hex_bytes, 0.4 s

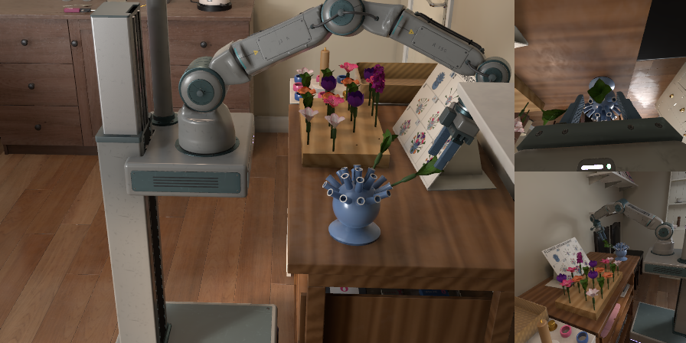R 414 682 1424, -43 90 2, -4 1 -100, 60. Base. Camera 889, 0 45 89, 100 0 0

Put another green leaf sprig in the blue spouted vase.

7475A060D7D6851845735800800800
